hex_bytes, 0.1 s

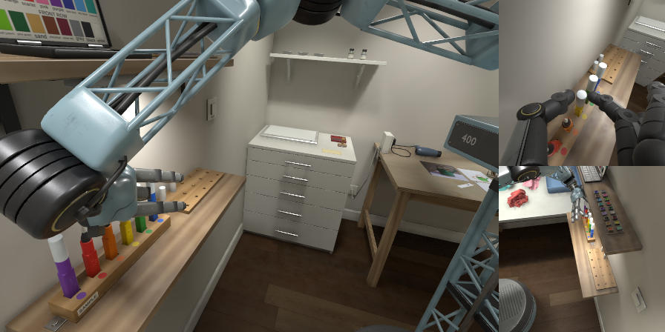R -245 288 447, -18 56 81, 97 -4 24, 22, tips 0 -24 176, 30 116 164, 0 21 178, -30 117 163. Base. Camera 443, 3 41 91, 100 -7 0

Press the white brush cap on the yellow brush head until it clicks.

8077FF7FA800800800D8F8008008008008008008008008008008117F4800800800
